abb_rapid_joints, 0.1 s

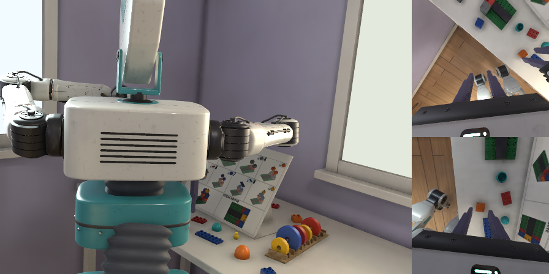R joints 88 52 -95 132 -96 86 -120, 325 -181 72, 0 0 -100, 35 -94 0, 46. L joints 104 21 -92 112 -77 88 -104, 358 35 176, 0 0 -100, -24 -97 0, 41. Torso joints 282. Base. Camera -1004 61 584, 96 -21 -19, -20 -98 7
T_ROB_R: MoveAbsJ [87.6,51.7,-95.4,132.0,-95.9,85.8,-120.0], vmax, fine, tool0;
T_ROB_R: g_MoveTo 46.2;
T_ROB_L: MoveAbsJ [104.1,21.3,-91.6,111.5,-76.6,88.4,-104.0], vmax, fine, tool0;
T_ROB_L: g_MoveTo 40.5;
Set_torso [281.7];
Set_base [0.0,0.0,0.0];

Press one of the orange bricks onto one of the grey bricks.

T_ROB_R: MoveAbsJ [87.5,51.8,-95.4,132.1,-96.1,85.7,-120.0], vmax, fine, tool0;
T_ROB_L: MoveAbsJ [104.2,21.4,-91.6,111.5,-76.5,88.6,-104.1], vmax, fine, tool0;
